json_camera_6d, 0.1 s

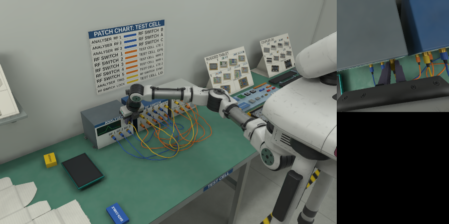R -204 47 1352, -28 59 75, 78 -32 54, 13. Base. Camera 1666, 2 -85 -52
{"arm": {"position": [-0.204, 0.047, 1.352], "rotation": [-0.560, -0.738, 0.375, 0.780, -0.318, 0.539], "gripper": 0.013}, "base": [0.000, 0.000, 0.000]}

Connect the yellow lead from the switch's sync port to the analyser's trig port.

{"arm": {"position": [-0.205, 0.047, 1.352], "rotation": [-0.561, -0.739, 0.373, 0.779, -0.317, 0.541], "gripper": 0.028}, "base": [0.000, 0.000, 0.000]}
